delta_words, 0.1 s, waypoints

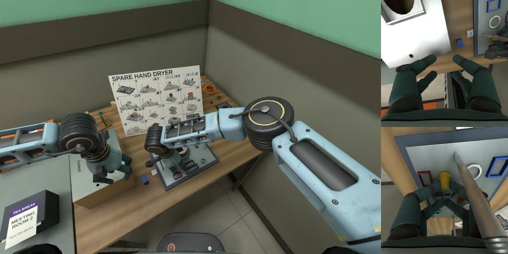R -54 595 284, 22 97 11, -44 0 90, 11, tips 19 -12 131, 19 15 131, -19 6 128, -19 -6 128. L -236 479 193, 0 100 0, 97 0 26, 29, tips 19 23 131, 19 -22 131, -19 -23 131, -19 23 131. Base. Camera 1461, 0 77 63, 100 0 0

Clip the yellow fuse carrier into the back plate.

R left 2 near 2 ccw 1 tipleft 1 close 11t500506498i500489496m500496499r500503499 L right 0 tipaway 0 open 1t500501500i500500500m500500500r500500500 B500500501
